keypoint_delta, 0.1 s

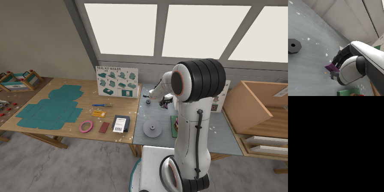R 189 747 530, 23 97 -11, 52 -3 85, 17, tips 21 48 176, 33 87 178, 9 86 177, -15 61 80, -31 59 72. Base. Camera 799, 0 76 65, 100 0 0

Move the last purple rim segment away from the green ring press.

R489502466510498510493499485t501512497i499493498m500495498r500501500l501499501 B500500500
